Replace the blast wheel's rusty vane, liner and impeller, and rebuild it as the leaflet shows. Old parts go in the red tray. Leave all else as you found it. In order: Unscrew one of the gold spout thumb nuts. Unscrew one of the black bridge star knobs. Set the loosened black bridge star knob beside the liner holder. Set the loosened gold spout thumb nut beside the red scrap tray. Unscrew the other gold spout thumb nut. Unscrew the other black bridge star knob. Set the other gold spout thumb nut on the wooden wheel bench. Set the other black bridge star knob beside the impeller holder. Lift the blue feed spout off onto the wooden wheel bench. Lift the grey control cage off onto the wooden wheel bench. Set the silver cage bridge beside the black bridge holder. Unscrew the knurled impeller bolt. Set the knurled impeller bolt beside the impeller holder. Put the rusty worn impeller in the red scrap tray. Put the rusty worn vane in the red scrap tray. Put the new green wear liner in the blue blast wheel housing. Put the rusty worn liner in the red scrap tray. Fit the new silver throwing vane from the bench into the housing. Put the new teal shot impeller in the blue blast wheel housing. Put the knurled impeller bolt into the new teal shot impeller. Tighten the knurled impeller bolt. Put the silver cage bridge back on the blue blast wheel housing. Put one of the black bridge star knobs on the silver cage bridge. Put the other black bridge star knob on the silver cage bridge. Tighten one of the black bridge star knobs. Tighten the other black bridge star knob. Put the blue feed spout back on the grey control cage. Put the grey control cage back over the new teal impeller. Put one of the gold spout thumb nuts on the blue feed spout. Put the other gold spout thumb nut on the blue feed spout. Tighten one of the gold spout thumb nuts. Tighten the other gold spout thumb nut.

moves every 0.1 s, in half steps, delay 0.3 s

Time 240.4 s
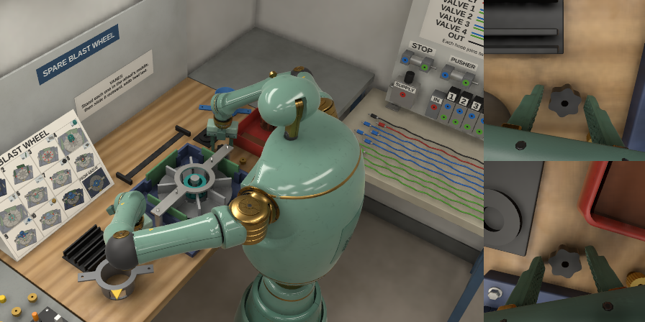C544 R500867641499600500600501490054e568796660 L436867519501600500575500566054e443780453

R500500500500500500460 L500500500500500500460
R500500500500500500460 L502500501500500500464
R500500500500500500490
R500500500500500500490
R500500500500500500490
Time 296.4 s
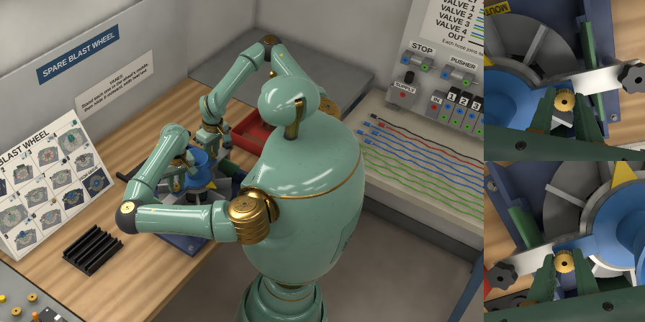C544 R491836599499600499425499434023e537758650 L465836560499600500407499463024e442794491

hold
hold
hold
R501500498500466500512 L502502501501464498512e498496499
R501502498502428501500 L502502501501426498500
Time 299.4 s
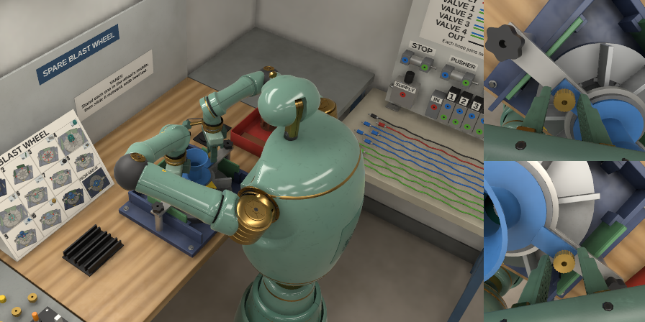C544 R491836599499600500462499593035e538792652 L465836559500600500496500600035e445754495

hold
R500498500498508499465 L501500498501506498465
R500498500498520499500 L499500497501520498500
R500500500501558498500 L499500497500558500500
R500500500501596498500e497474503 L499500497502596501500
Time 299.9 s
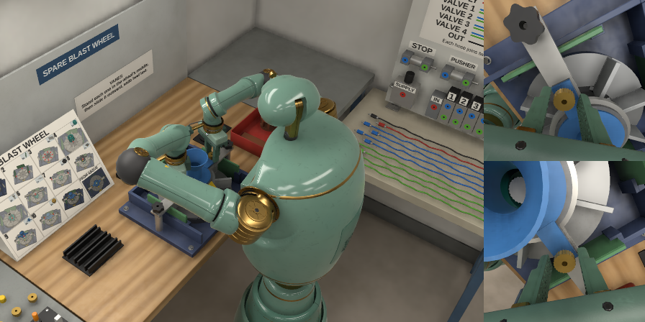C544 R491836599499600501443499582033e538795652 L465836559500600500475500597033e446751496

R500500500501614498500 L500500500502614501500
R500500500501618498500 L500500500502620501500
R500500500501620498500 L500500500502620501500
R500500500501618498500 L500500500502618501500
R500500500501618498500 L500500500502618501500
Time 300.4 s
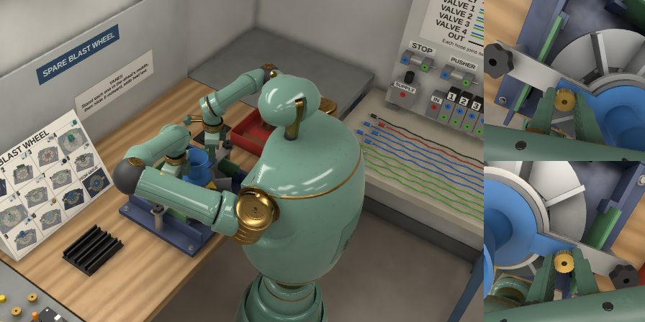C544 R491836599500600501511500599023e538790653 L465836559500600500544500590024e444757494

R500500500501618498500e497472501 L500500500502618501500
R500500500501620496500 L500502500500618500500
R500500500500620496500 L500502500500618500500
R500500500499618497500 L502502501502618501500
R502500501501618498500 L502502501502618501500e498546499
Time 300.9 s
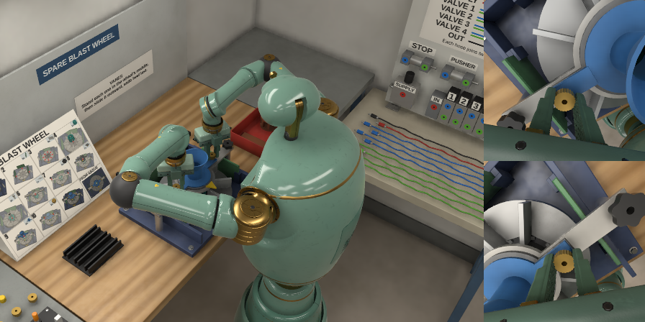C544 R491836599500600500593500537023e538781654 L465836559500600500600500503024e441767491

R502500501501618496500 L502502501500618500500
R500500500500620496500 L502502501501620498500
R500502500499620497500 L503502499503620499500
R500502500501620498500 L503502499503620499500
R502502501501618498500e500474496 L503502499500618500500
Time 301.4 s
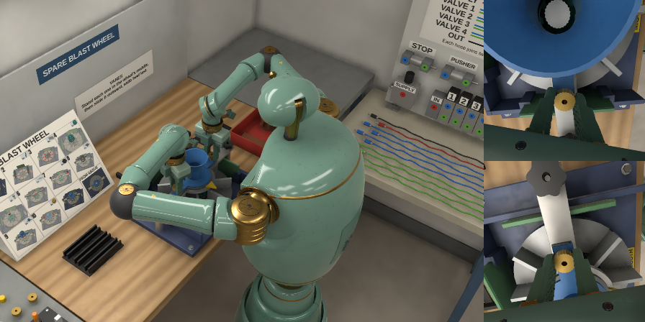C544 R491836599500600500577500436023e538772653 L465837559500600500551500414024e440778491

R502502501499618497500 L503502499500618500500e506546502
R502502501499618497500 L503502499501618498500
R500502500499618497500 L503502499501618498500
R500502500501618498500 L503504499500620500500
R500502500501618498500 L503504499500620500500
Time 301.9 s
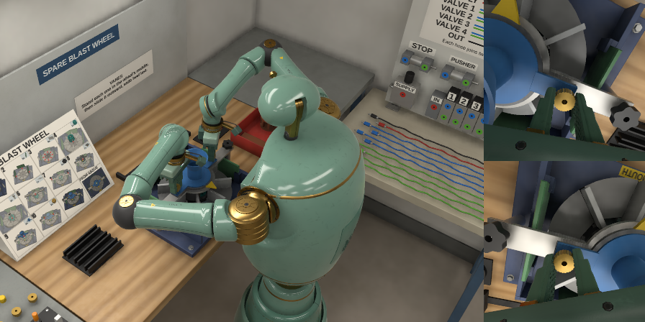C544 R491836599499600499480499402023e538764652 L465837560500600500448500415024e441788491

R500502500501620498500 L503504499501620498500e512548502
R500502500501612498500 L501504498501612498500
R500502500501570498500 L501504498501570498500
R500502500501528498500 L501504498501528498500
hold
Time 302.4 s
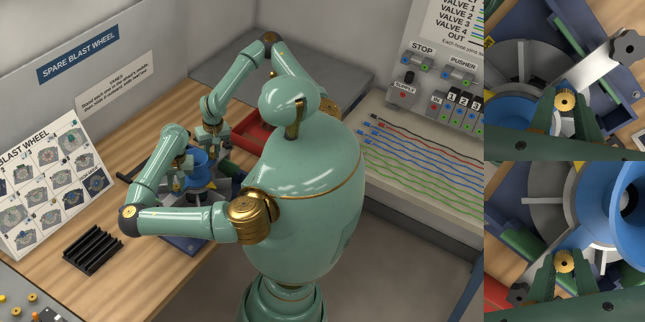C544 R491836599499600499404499471023e537755649 L465837560500600499400500506024e443798492

hold
R500502500500462500512 L501502498498462499511
R501500498500424500500 L501502496497424501500
R501500498500398500500 L503500499499396502500e491466496
R503498499500384500500 L503498499500384500500
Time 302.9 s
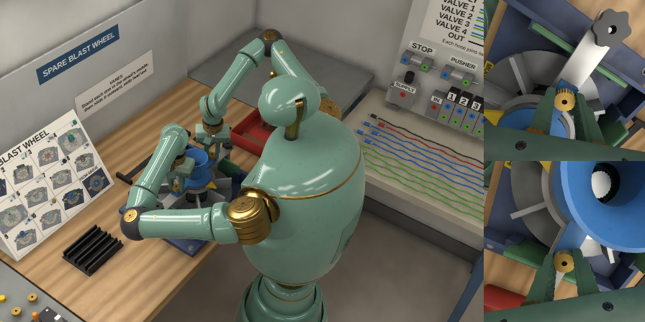C544 R491836599499600500400499491024e536752647 L465837560500600500403500525025e444801492

R503498499500378500500 L503498499500378500500
R501500498500378500500 L500498500500378500500
R500500500500378500500 L500498500500378500500e493464495
R502500501499378502500 L500498500500378500500
R503500499499376502500 L501498498500376500500
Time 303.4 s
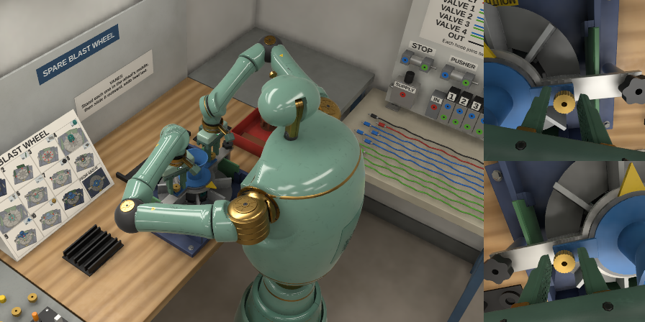C544 R491836598500600499453499412035e537759651 L465837559500600499426499433035e442792491

R503500499500376500500 L500498500500378500500
R500500500500378500500 L500498500500378500500
R500500500499378502500e500540504 L502500501500378500500e499466502
R500500500499378502500 L503498499500378500500
R501500498499378502500 L503498499500378500500
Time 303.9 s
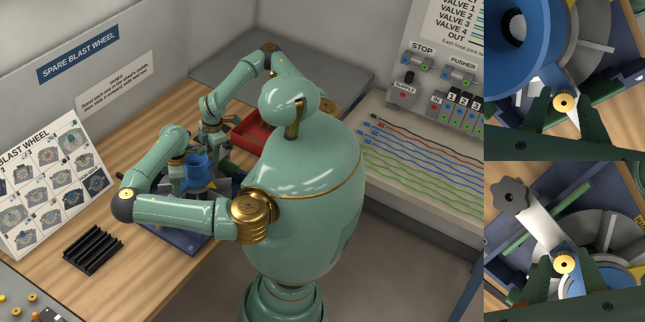C544 R492837598501600499559499419035e538768653 L465837559500600500528500404035e440781491

R501498498499378502500 L500498500500378500500
R502500501499378502500 L501500498498378499500
R502500501499378502500 L501498498498378499500
R500500500501376503500 L502498501500376500500e506468507
R501498498501376503500 L500498500500376500500
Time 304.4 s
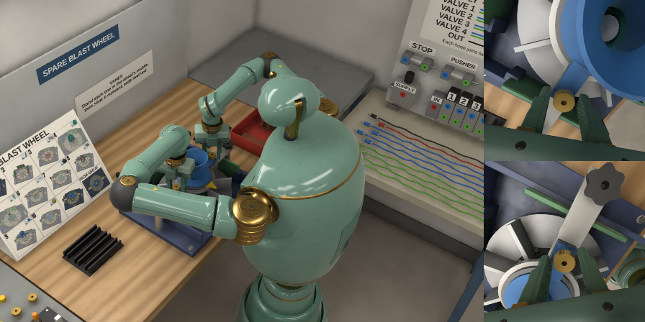C544 R491836598501600500598499517035e538778654 L465837559500600500599500483035e441771491

R501500498499378502500 L501500498500378500500
R500500500500378500500 L500498500500378500500
R502500501499376502500e504542495 L502498501500378500500
R501500498499376502500 L500498500500378500500
R501500498499386502500 L501498498500384500500
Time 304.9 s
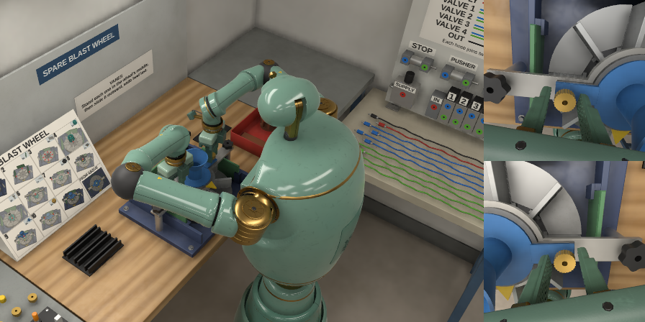C544 R491837599500600500527500596035e538786653 L465837559500600499558501581035e443761493

R500500500500428500500 L501498498500426500500
R500500500500472500500 L501498498500472500500
hold
hold
R503498499502508501465 L502500501502508501465
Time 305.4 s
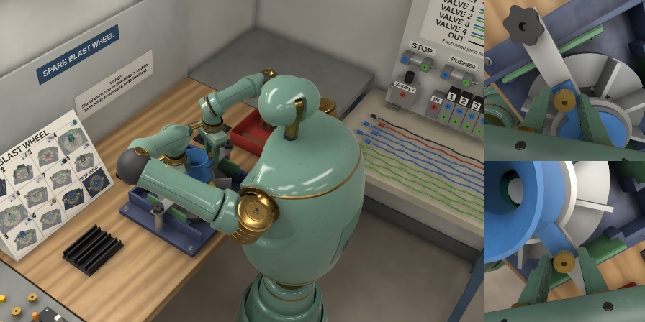C544 R491837599500600500443500582035e539795652 L465837559500600499474501597035e446751496

R503498499502520501500 L502500501502522501500
R503498499502558501500 L501500498500560500500
R503498499500596500500e500474504 L501500498502596501500
R503498499500616500500 L503500499502614501500
R503498499501620498500 L503500499500618500500
